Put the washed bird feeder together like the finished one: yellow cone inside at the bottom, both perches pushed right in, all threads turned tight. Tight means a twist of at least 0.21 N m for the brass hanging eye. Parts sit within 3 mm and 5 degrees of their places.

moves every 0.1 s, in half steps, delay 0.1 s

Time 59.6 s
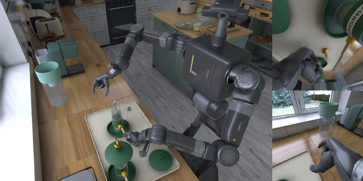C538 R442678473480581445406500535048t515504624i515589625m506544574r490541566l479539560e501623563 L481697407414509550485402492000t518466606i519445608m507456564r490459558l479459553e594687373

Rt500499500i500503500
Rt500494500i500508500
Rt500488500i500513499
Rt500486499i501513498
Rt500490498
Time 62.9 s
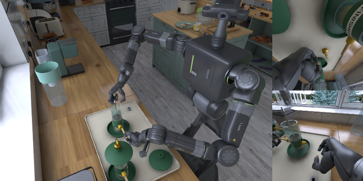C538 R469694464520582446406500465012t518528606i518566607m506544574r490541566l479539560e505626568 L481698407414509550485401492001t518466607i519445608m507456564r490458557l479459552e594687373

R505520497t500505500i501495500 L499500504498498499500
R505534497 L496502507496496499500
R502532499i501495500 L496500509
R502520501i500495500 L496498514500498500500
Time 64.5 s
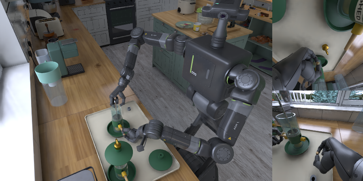C538 R470702464520582446406500465000t518535606i519556608m506544569r491541561l479540555e504630567 L478698413413511548484401493001t518466607i519445608m507456564r490458557l479459552e590688377

hold
Rm500500497r500501498l500501498
Lt500497499i500504498
R502488499 Lt500499500i500502499
R502474499 Lt500501500i501500500
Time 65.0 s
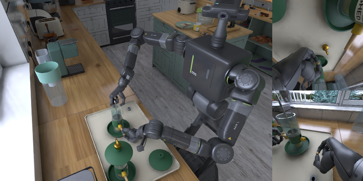C538 R470702464520582446406500465000t518535606i519556608m506544565r490541558l479541553e504630567 L478698413413511548484401493001t518466607i519445608m507456564r490458557l479459552e590688377

R502462499 Li500499500
R502458501 Lt500502500i500498500
R498464499501510490500 Lt500503500i499497499
R493472496500524475500 Lt500504500i500496500e500504506
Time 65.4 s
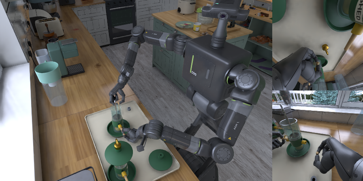C538 R470695464520582446406500465000t518535606i519556608m507544564r491541558l479541552e505627568 L478698413413511548484401493003t518468607i519444608m507456564r490458557l479459552e590688377

R489484493501532463500e484478481 L514498487t500508500i499489500m500501504r500501504l500502502e511512511
R485492494503538459500e481480476 L529498468t499512501i498485500m500501507l501502503e525516507
R485498494503540457500e480486474 L545494456486506498500t499510500i498487500m500501507l500501506e532504482
R487500494501540457500e483490477 L552486452468514498500t499505500m500500506r500500502l500500504
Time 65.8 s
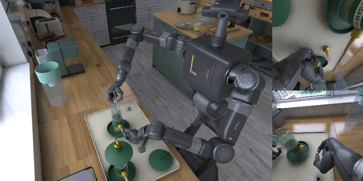C538 R467691463527577442404523486000t518535606i519556608m507544564r491541558l479541552e502623565 L480698410413511548484401493016t518476607i518433608m507457568r490459560l479461554e592690378

R489500495501538457500 L553480456455520496500t499501499r500500502
R486498496503540457500 L553478462449522497500r500500502l500500502
R486500496503540457500 L550478468447524496500r500500502
R486498496501540457500 L550478468445524496500m500500501r500500502l501500501
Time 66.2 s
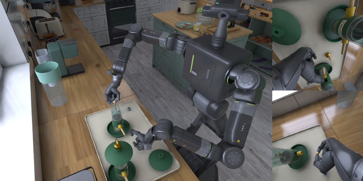C538 R464692462532569435415552513000t518535606i519556608m507544564r491541558l479541552e499622560 L491696401420527553483404523025t516481607i517426608m507457573r490459563l478461558e597685369

R488500497501540457500 L550476468445524496500r500500502
R488500497503540457500 L552478468446524494500
R491502496503538457500 L549480470448522494500r500501501
R491502496501538457500 L549482470447522496500r500501501
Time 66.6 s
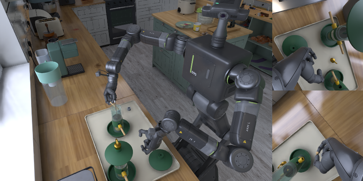C538 R461692461531559426443574536000t518535606i519556608m507544564r491541558l479541552e496621554 L502692395431552550487422561024t516481607i517426608m507457574r490459565l479461560e600677360

R491502496501540457500 L549484472445524496500
R492502498503540457500e488500476 L549486472445524496500e515464467
R494504498503540459500e490502477 L548492474447524496500e516466471
R494504498501540459500 L548498474447522496500e521472475
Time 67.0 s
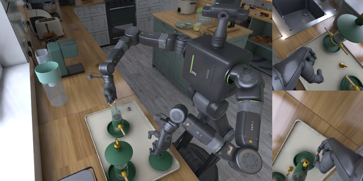C538 R458692460527551418481586548000t518535606i519556608m507544564r491541558l479541552e493622549 L513690388440571537497452588024t516481607i517426608m507457574r490460566l479461559e603670353

R498508499501538457500 L545510477448522494500
R498508499501538457500 L543524478450522495500
R501512498501538459500 L533538484460518496500
R502512501501540459500 L521546491476510498500
